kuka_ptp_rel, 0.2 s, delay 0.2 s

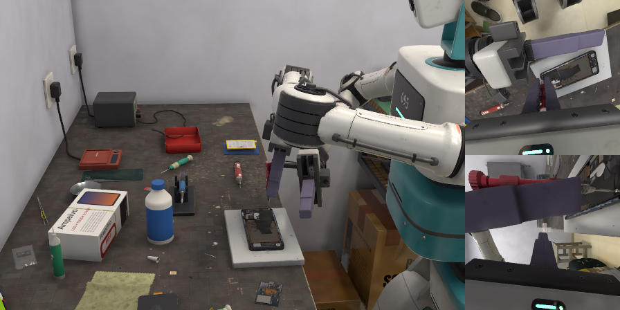R joints 34 65 -76 125 -6 22 -29, 315 -12 86, 15 99 -6, -16 -3 -99, 0. L joints 98 -8 -96 88 91 -83 86, 380 -125 76, 14 -2 -99, 17 99 0, 11. Torso joints 275. Base. Camera 432 973 646, 3 -91 -41, -100 -4 1

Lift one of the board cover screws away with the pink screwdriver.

R: PTP_REL {A1 -0.15, A2 -0.07, A3 0.03, A4 -0.14, A5 0.01, A6 0.09, A7 -0.14}
L: PTP_REL {A1 0.19, A2 -0.07, A3 -0.54, A4 0.00, A5 0.21, A6 0.55, A7 0.04}
L: GRIP(0.0)
SET_torso({t1 0.9})
